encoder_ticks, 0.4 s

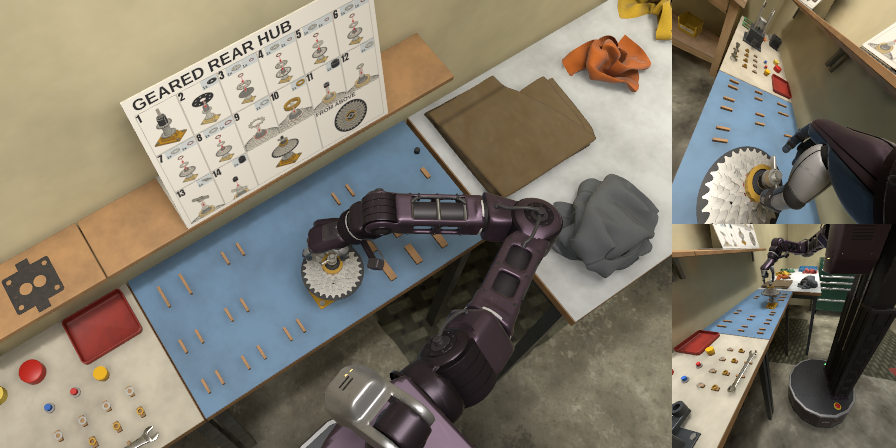R joints 37 72 -42 129 76 -59 2, 401 -193 963, 0 0 -100, 67 74 0, 35, tips 13 7 104, 13 72 105, 5 36 62, -9 34 54, -18 33 49. Torso joints 685. Base. Camera 16 119 2256, 30 -26 -92, -67 -74 -1
2474,2870,1570,3512,2912,1371,2067,35,13,7,104,13,72,105,5,36,62,-9,34,54,-18,33,49,685,0,0,2048

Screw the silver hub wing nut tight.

2473,2861,1567,3533,2884,1363,2102,34,13,7,104,13,72,105,5,36,63,-9,34,55,-18,33,50,685,0,0,2048
